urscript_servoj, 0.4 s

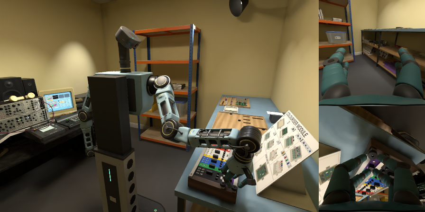R joints -44 22 110 73 49 -115 147, -135 -626 935, 24 12 -96, -44 90 0, 21, tips 19 -18 131, 19 19 131, -19 9 128, -19 -10 128. L joints -9 35 -80 38 48 96 88, 204 260 733, 83 -54 10, -55 -83 4, 112, tips 19 66 131, 19 -66 131, -19 -66 131, -19 66 131. Torso joints 766. Base. Camera -730 -601 1401, 86 42 -28, 44 -90 -2
servoj([-0.7756, 0.3826, 1.9283, 1.2662, 0.8531, -2.0037, 2.5587]) # right
rq_move(207) # right
set_thumb([0.019, -0.018, 0.131]) # right
set_index([0.019, 0.019, 0.131]) # right
set_middle([-0.019, 0.009, 0.128]) # right
set_ring([-0.019, -0.010, 0.128]) # right
servoj([-0.1537, 0.6046, -1.3890, 0.6659, 0.8356, 1.6742, 1.5417]) # left
rq_move(0) # left
set_thumb([0.019, 0.066, 0.131]) # left
set_index([0.019, -0.066, 0.131]) # left
set_middle([-0.019, -0.066, 0.131]) # left
set_ring([-0.019, 0.066, 0.131]) # left
set_torso([0.766])
set_base([0.000, 0.000, 0.0000])

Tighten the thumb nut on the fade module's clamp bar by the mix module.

servoj([-0.9846, 0.4054, 1.7012, 1.2586, 0.9710, -1.9852, 1.6861]) # right
rq_move(204) # right
set_thumb([0.019, -0.019, 0.130]) # right
set_index([0.019, 0.020, 0.131]) # right
set_middle([-0.019, 0.018, 0.130]) # right
set_ring([-0.019, -0.017, 0.130]) # right
servoj([-0.1541, 0.6062, -1.3889, 0.6690, 0.8357, 1.6730, 1.5407]) # left
set_base([0.000, 0.000, -0.0001])
